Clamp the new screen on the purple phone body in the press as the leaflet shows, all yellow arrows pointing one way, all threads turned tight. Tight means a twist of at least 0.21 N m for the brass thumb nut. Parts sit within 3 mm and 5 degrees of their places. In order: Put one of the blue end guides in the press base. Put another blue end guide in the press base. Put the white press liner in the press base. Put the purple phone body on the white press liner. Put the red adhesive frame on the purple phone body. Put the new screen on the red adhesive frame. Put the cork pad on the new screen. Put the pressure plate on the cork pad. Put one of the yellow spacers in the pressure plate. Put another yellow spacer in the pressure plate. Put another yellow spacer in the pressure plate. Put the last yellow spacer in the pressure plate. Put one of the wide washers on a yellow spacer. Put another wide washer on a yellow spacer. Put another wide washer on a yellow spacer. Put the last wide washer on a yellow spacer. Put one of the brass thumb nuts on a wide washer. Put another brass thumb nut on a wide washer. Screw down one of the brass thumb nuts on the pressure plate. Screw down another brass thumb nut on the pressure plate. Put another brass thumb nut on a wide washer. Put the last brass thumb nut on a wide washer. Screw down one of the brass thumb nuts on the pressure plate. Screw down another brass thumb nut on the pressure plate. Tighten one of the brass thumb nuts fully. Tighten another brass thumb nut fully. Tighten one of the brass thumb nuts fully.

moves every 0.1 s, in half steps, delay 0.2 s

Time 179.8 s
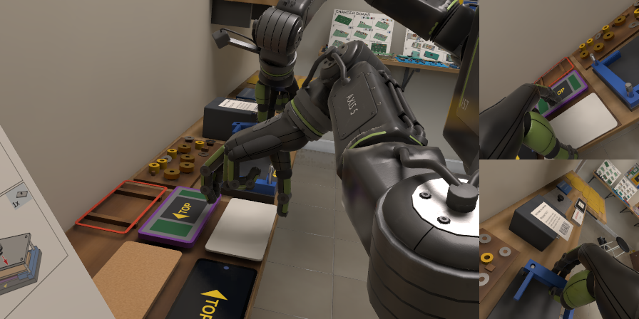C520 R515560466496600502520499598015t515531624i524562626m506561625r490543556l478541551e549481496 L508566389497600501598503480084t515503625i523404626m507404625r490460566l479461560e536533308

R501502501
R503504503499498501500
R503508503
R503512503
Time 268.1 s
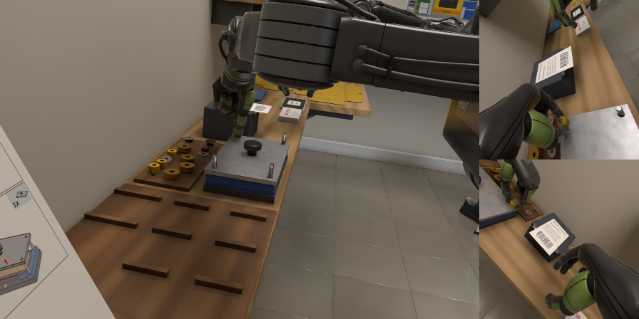C520 R538551517499600500400499494043t515518625i524575626m506576625r490540566l478539560e633515542 L502565467500600502515502401005t516467624i515439625m507455563r490457556l478458551e516509368

L500498497t500492498i501508498
Lt500497499i500503499
Lt500501500i500499500
Lt500504500i500497500
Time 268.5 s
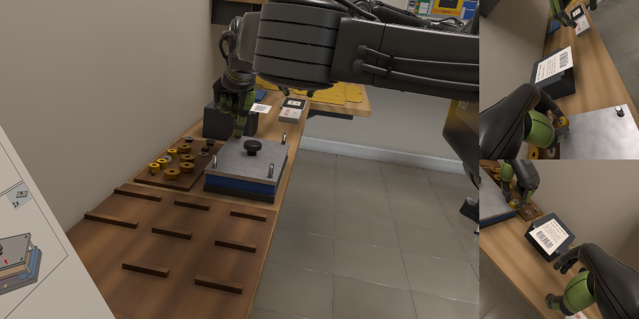C520 R538551517499600500400499494043t515518625i524575626m506576625r490540566l478539560e633515542 L502565467500600502515502401005t515467624i515439625m507455563r490457556l478458551e516509368

Lt500505500i500495500
Lt500505500i500495500m500502503r500502503l500502504
Lm500501503r500503504l500501503
Lm500501508r500502507l501502506
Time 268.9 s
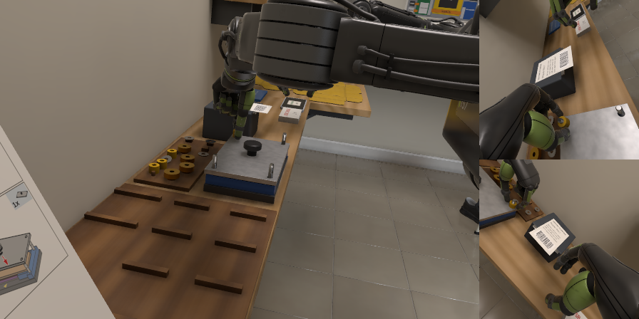C520 R537551517499600500400499494043t515518625i524575626m506576625r490540566l478539560e633515542 L502565467500600502515502401012t515472624i515435625m507455563r490457556l478458551e516509368

Lm500501507l501501503
Lm500500506r500501503l500500502
Lm500501503r500500502l500500502
Lm499500502r500500502
